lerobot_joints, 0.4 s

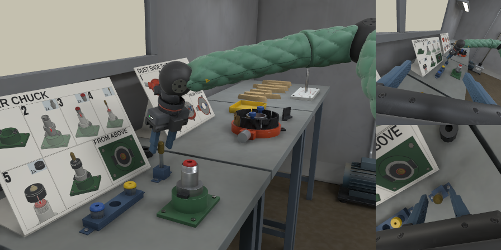R joints -31 117 33 118 -87 69 63, 703 -444 94, 31 -10 -94, -31 -95 0, 45. L joints 58 74 -24 131 -60 41 -9, 578 239 354, 42 -90 -14, -91 -42 3, 110. Torso joints 480. Base. Camera 169 312 429, 49 -82 -28, -86 -51 0
{"right_j1.pos": -31.0, "right_j2.pos": 117.1, "right_j3.pos": 33.0, "right_j4.pos": 117.7, "right_j5.pos": -87.4, "right_j6.pos": 69.0, "right_j7.pos": 63.0, "right_grip.pos": 41, "left_j1.pos": 58.2, "left_j2.pos": 73.7, "left_j3.pos": -23.7, "left_j4.pos": 130.8, "left_j5.pos": -59.8, "left_j6.pos": 40.6, "left_j7.pos": -8.6, "left_grip.pos": 100, "t1.pos": 479.5, "forward.pos": 0.0, "left.pos": 0.0, "turn_left.pos": 0.0}

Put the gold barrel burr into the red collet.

{"right_j1.pos": -31.0, "right_j2.pos": 117.2, "right_j3.pos": 32.9, "right_j4.pos": 117.6, "right_j5.pos": -87.4, "right_j6.pos": 69.0, "right_j7.pos": 63.2, "right_grip.pos": 0, "left_j1.pos": 58.2, "left_j2.pos": 73.7, "left_j3.pos": -23.7, "left_j4.pos": 130.8, "left_j5.pos": -59.8, "left_j6.pos": 40.6, "left_j7.pos": -8.6, "left_grip.pos": 100, "t1.pos": 479.5, "forward.pos": 0.0, "left.pos": 0.0, "turn_left.pos": 0.0}
